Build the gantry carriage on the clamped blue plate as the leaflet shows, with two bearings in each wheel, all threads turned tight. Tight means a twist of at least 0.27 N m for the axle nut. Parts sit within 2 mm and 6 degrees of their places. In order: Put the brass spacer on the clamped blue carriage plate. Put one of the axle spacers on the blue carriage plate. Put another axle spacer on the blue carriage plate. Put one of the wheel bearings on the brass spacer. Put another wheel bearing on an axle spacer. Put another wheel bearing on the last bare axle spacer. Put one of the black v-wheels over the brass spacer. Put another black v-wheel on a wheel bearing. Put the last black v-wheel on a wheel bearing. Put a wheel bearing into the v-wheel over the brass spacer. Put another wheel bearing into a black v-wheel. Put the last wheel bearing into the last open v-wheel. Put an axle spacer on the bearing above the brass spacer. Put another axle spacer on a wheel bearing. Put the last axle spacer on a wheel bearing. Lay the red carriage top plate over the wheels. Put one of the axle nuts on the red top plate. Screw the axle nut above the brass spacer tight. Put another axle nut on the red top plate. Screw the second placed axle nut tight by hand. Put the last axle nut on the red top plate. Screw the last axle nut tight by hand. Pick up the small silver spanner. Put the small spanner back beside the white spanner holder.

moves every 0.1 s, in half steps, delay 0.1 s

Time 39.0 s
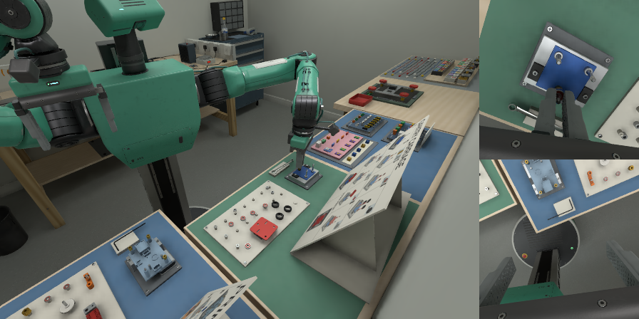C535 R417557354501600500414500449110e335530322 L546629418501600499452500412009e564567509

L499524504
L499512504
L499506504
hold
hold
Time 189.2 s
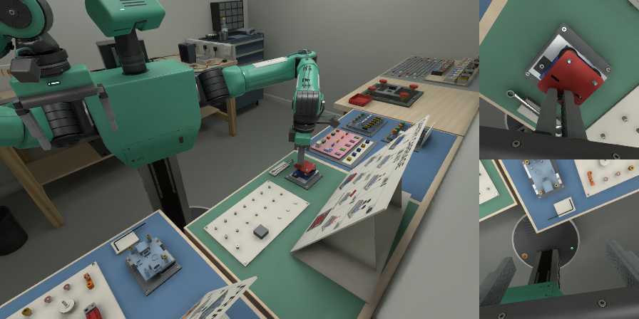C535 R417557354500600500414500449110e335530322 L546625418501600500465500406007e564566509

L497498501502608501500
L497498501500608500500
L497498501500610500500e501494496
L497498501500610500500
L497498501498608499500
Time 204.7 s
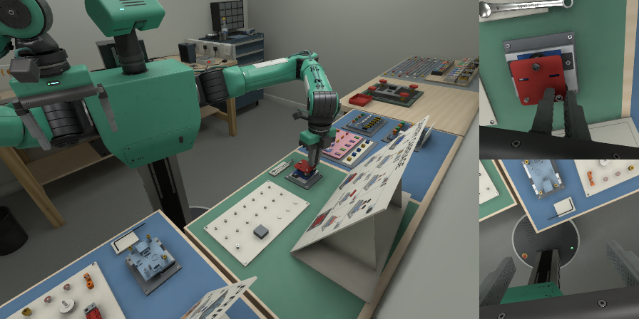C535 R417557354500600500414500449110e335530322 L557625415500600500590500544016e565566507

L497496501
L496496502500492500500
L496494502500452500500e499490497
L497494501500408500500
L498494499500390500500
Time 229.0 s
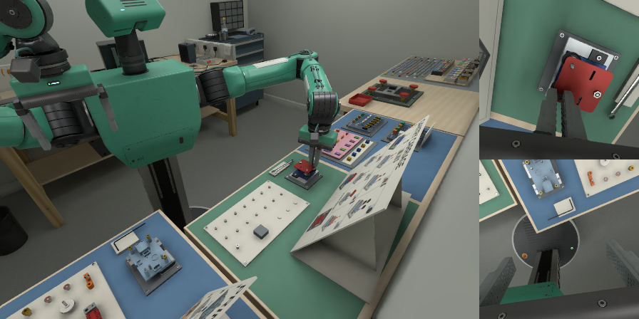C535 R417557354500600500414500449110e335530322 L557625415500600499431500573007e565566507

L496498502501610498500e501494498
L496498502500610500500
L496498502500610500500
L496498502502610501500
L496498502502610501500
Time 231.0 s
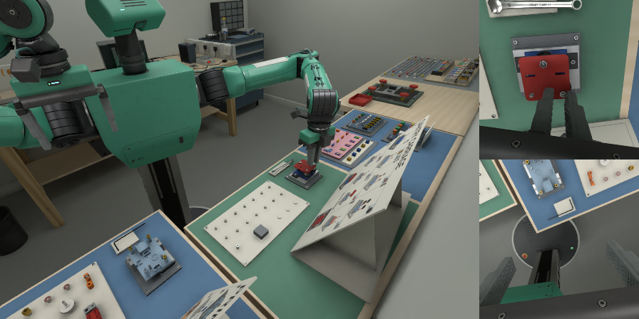C535 R417557355500600499414500449110e335530322 L555622413500600499586500551014e565564506

L436492434500450500500
L429496427500442500500
L428498426500436500500e509454392
L428498426500432500500e503454390
L428496426499428502500e496462390
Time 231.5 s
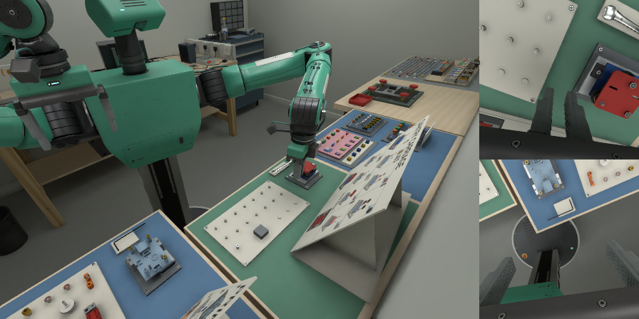C535 R417557354500600500414500449110e335530322 L538621394501600500548499588014e569554483

L428498426499424502500e490468391
L429500427500422500500e483470388
L429498427500420500500e477474392
L428498426499420502500e471476395
L428498426497422501500e464478397
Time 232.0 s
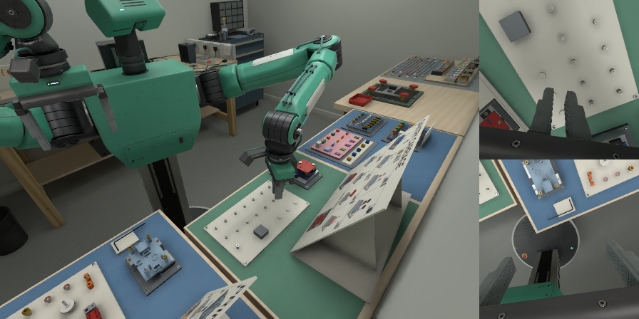C535 R417557354500600500414500449110e335530322 L516621371500600501470499595014e563543447

L428500428497424501500e459480401
L428500428499428502500e453484402
L431506428500432500500e450490404
L433516432500436500500e446498409
L443528441499442502500e451506423
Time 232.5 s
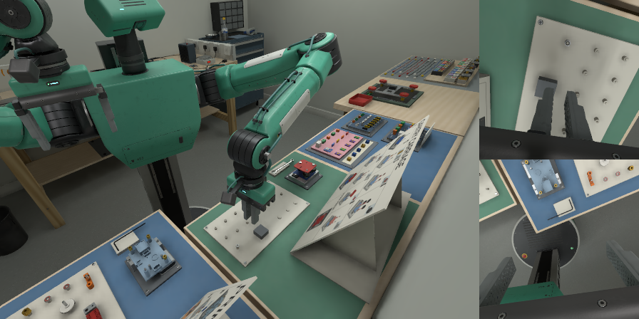C535 R417557354500600500414500449110e335530322 L497623351501600500417500556014e550539421

L457536456499450502500
L475536476498462499500
L492528494498476499500
L499512502499488502500
hold
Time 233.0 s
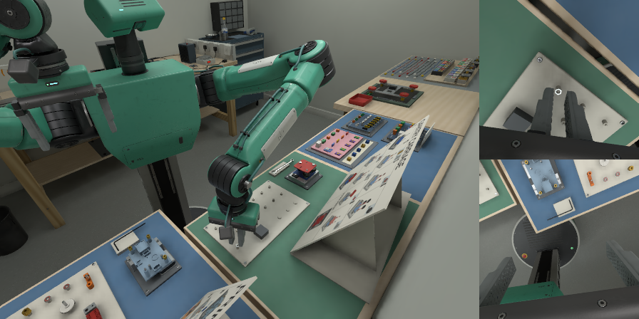C535 R417557354501600500414500449110e335530322 L491631344501600500404500528014e544542412

hold
hold
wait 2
L502500504
hold
hold
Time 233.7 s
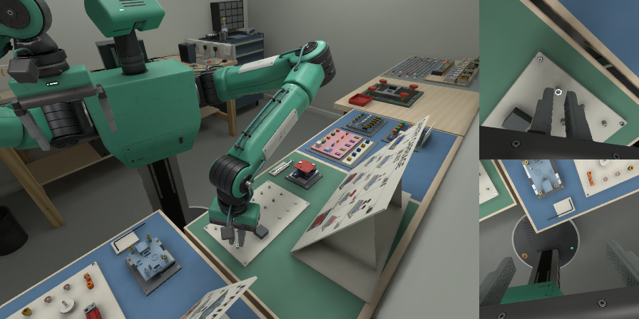C535 R417557354501600500414500449110e335530322 L491631344500600500404500528014e545542412

L501498503
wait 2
L499506502
L499514502
L499516502
L500512500
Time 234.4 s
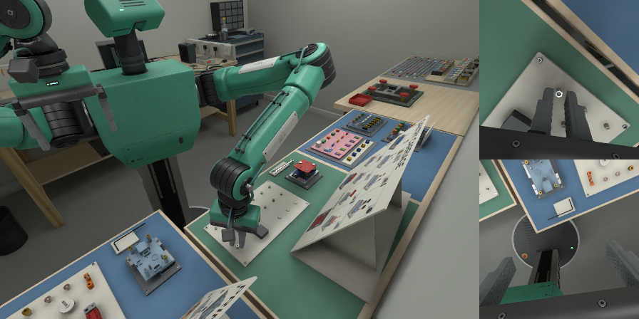C535 R417557354501600500414500449110e335530322 L491634344500600500404500528014e545543411

L501506503
hold
L501498503
hold
L499498502500500500486
hold
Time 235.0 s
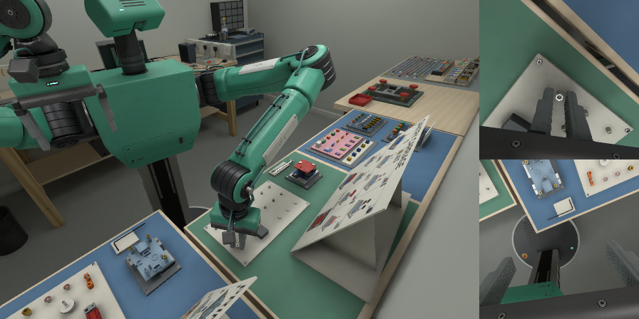C535 R417557354501600500414500449110e335530322 L492635344500600500404500528012e545544411

hold
hold
L501496503
L501484503
L502468504500496500500
L513452514500482500500e502470518
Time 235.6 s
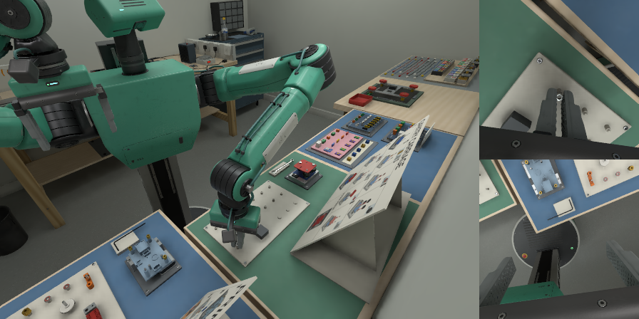C535 R417557354501600500414500449110e335530322 L492632344500600500404500527007e545543411

L525446527500466500500
L538452543500454500500
L549466556501446498500
L553480561501440498500e528474565
L554488562502434501500e527480567
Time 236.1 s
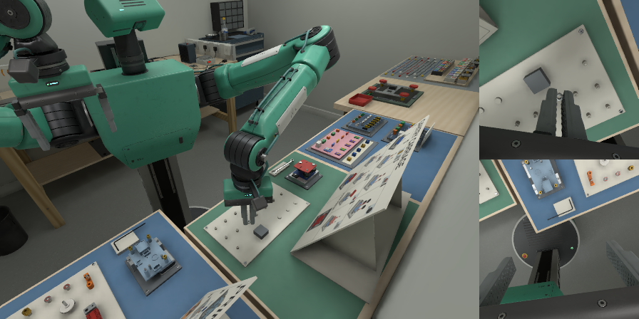C535 R417557354501600500414500449110e335530322 L501621355501600500401501488007e550535424

L556492560502428501500e527484570
L556496560500426500500e529496571
L554496562500422500500e538520575
L556498563500420500500e537530577
L556498563501418498500e535536580
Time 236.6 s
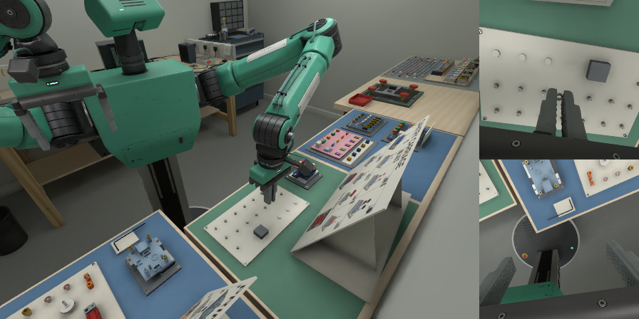C535 R417557354501600500414500449110e335530322 L518620373500600500438500421007e561534449

L554498562503418499500e531534582
L554498562502420501500e528544583
L554498562500420500500
L554500562501422498500e515538583
L554498562501424498500e511544583
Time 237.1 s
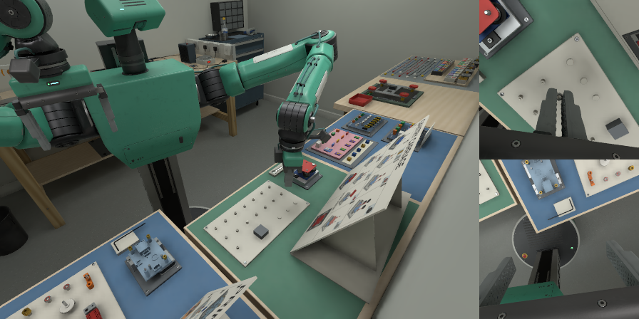C535 R417557354500600500414500449110e335530322 L533620389500600500510500401007e567545473

L554498562500430500500
L554498562500434500500
L551500560501440498500
L546504553501448498500
L531510536501458498500e496532541
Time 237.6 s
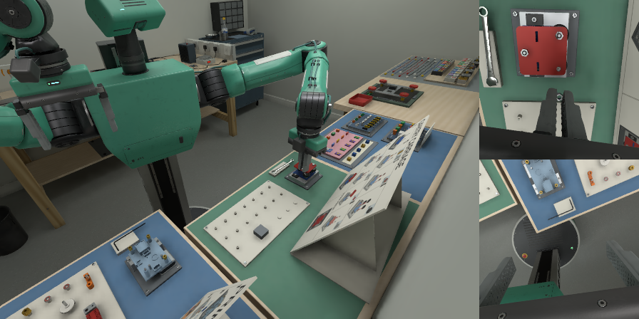C535 R417557354500600500414500449110e335530322 L546620404500600499561500421007e567554492

L516512519501470498500e499522519
L506508509501484498500
hold
hold
hold
hold
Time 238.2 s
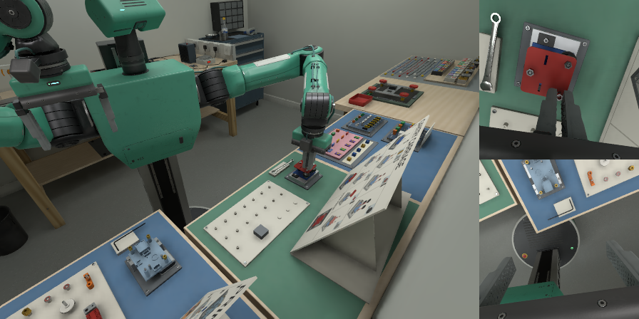C535 R417557354500600500414500449110e335530322 L550623408501600500575500434007e567560499

hold
L497496498
hold
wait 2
L497504501
L497508501
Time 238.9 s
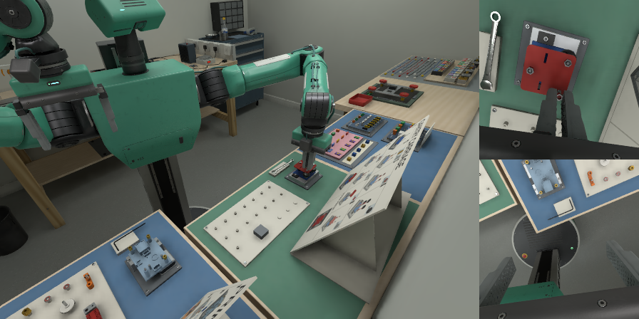C535 R417557354500600500414500449110e335530322 L549623408501600500575500434007e567559498

L497510501
L499508502
L497504501
hold
hold
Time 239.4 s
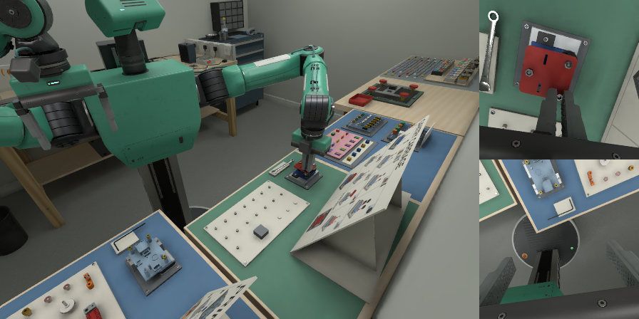C535 R417557354500600499414500449110e335530322 L549624408501600500575499434007e567560498

L497504501500548500500
L497504501500596500500
L497504501500614500500e501502498
L497504501500616500500
L497504501500616500500
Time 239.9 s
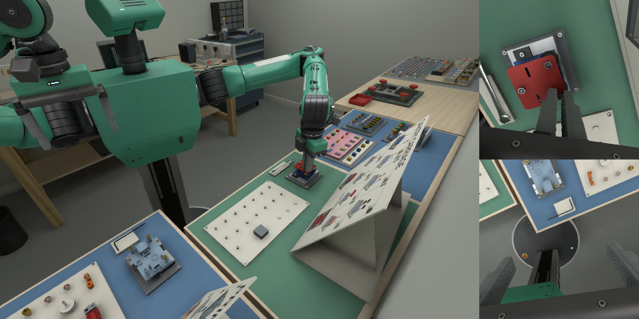C535 R417557354500600500414500449110e335530322 L549624408501600500507500400007e567560498

L497504501500616500500e499496497
L497504501500616500500
L497504501500616500500
L497504501502616501500
L497504501500618500500e501498496
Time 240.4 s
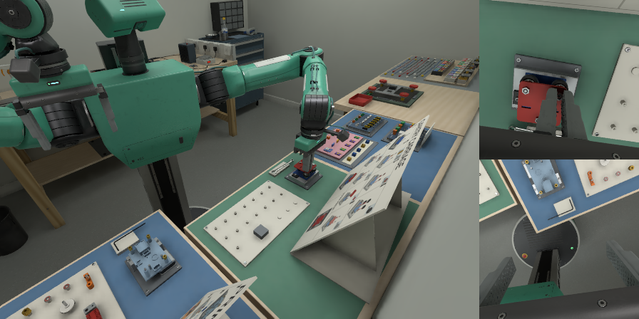C535 R417557354500600500414500449110e335530322 L549624408501600499421500439007e567561499

L497504501500618500500
L497504501500616500500
L497504501500616500500
L497504501500616500500e501498496
L497504501500616500500
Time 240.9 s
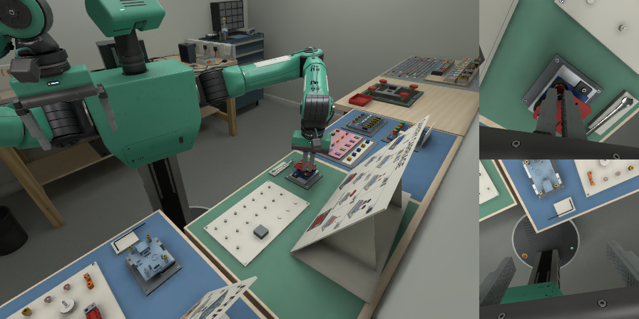C535 R417557354500600500414500449110e335530322 L549624408500600500414500552007e567561499

L497504501501616498500
L497504501500616500500e501496496
L497504501500616500500
L497504501500616500500
L497504501500616500500
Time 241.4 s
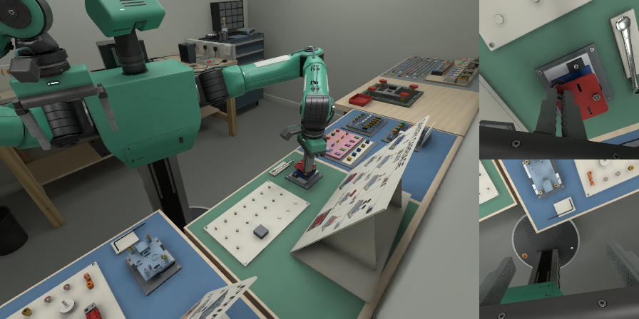C535 R417557354500600500414500449110e335530322 L550624408501600500495500600007e567561498

L497504501500616500500e501500498
L497504501500618500500
L497504501500618500500
L497504501500608500500e501500496
L497504501500568500500
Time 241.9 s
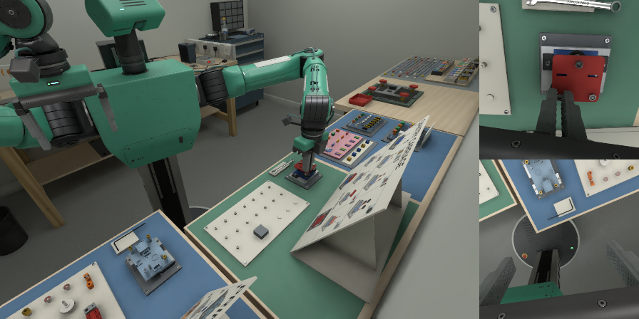C535 R417557354500600500414500449110e335530322 L549624408501600500591500542007e567562498

hold
hold
hold
L497504501500502500510
L497504501500502500507
L497502501
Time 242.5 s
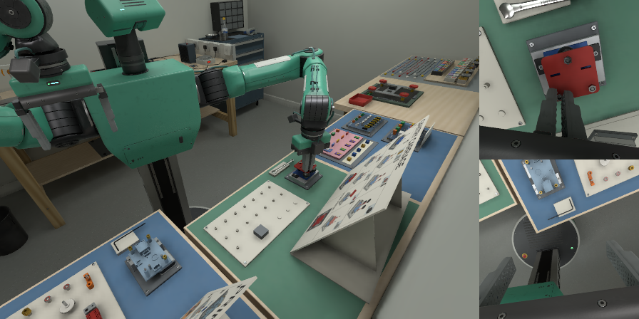C535 R417557354500600500414500449110e335530322 L549625408501600500595499532017e567562498

hold
L498494503500474500500
L499494502500428500500
L497494501500396500500e501494496
L497496501500386500500
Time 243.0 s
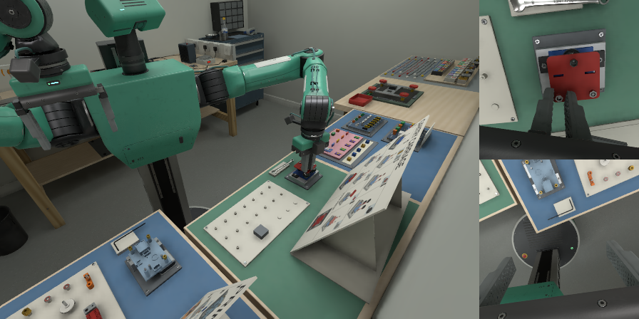C535 R417557354500600500414500449110e335530322 L549624408500600500577500563014e567561498

L497496501498384499500
L497500501500384500500e501494498
L497498501500386500500
L499498502500386500500
L499498502500384500500
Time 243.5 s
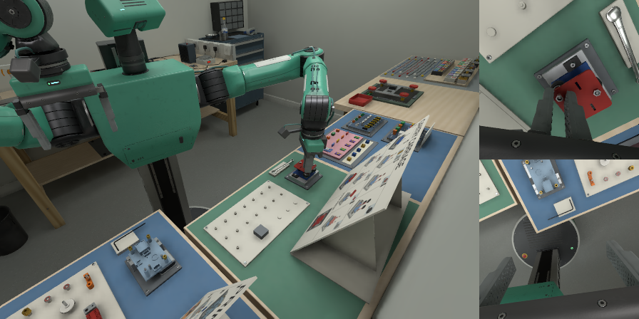C535 R417557354500600499414500449110e335530322 L549624408500600500490500600014e567561498

L499498502500386500500e500494493
L497498501500386500500
L497498501498384499500
L499498502500384500500e501500496
L499498502500386500500
